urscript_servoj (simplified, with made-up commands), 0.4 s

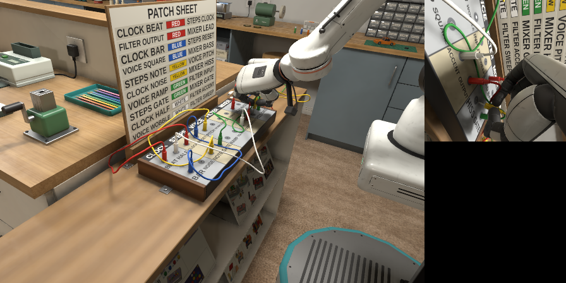R joints -27 8 140 -108 53 68, 526 17 68, 13 -68 -72, 98 17 1, 0, tips 25 52 155, 26 77 157, 10 64 90, -14 61 80, -31 60 72. Torso joints 459. Base. Camera 245 830 421, 40 -76 -51, -87 -50 6
servoj([-0.4677, 0.1318, 2.4372, -1.8782, 0.9181, 1.1782])
rq_move(255)
set_thumb([0.025, 0.052, 0.155])
set_index([0.026, 0.077, 0.157])
set_middle([0.010, 0.064, 0.090])
set_ring([-0.014, 0.061, 0.080])
set_little([-0.031, 0.060, 0.072])
set_torso([0.459])
set_base([0.000, 0.000, 0.0000])

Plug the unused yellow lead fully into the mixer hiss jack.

servoj([-0.4687, 0.1367, 2.4398, -1.8865, 0.9182, 1.1898])
set_thumb([0.025, 0.059, 0.152])
set_index([0.027, 0.072, 0.154])
set_ring([-0.015, 0.062, 0.080])
set_little([-0.031, 0.059, 0.073])
